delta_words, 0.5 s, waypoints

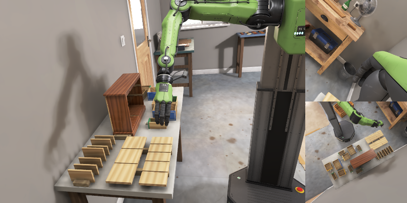R 6 396 676, -14 98 -13, -11 -15 -98, 40, tips 15 19 124, 21 74 126, 4 74 125, -12 74 122. Base. Camera 663, -5 42 91, 99 11 0

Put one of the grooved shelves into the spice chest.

R right 2 down 11 away 11 tipnear 6 ccw 7 tipleft 10 close 18t500510499i500490499m500491499r500492500 B500500501
